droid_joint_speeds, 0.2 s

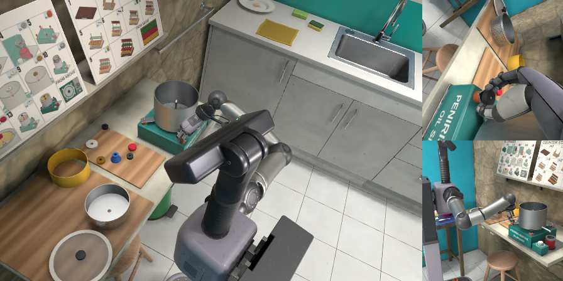R joints 149 105 46 110 -70 -81 -73, 394 -336 122, 28 -9 -96, 19 98 -4, 28, tips 13 21 104, 20 58 105, 6 64 106, -8 34 56. Torso joints 755. Base. Camera -66 347 1020, 31 -60 -74, -79 -60 16

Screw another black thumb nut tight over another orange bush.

[0.00, -0.08, -0.08, 0.04, 0.02, 0.15, 0.07, 0.69, -0.003, -0.009, 0.002, 0.000, 0.000, 0.000, 0.000, 0.000, 0.000, 0.000, 0.000, 0.000, -0.001, -0.002, 0.001, 0.00]
